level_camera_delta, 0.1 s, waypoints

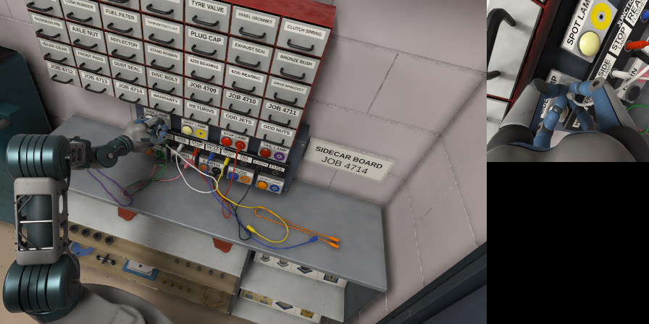R -202 722 877, 48 15 87, -34 94 3, 7, tips 0 -12 155, 18 0 157, 0 14 155, -10 0 153. Base. Camera 1644, 10 70 71, 99 -14 0

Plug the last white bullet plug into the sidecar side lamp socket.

R500502499500501500518t500488497i508500499m500507499r493500500 B500500500
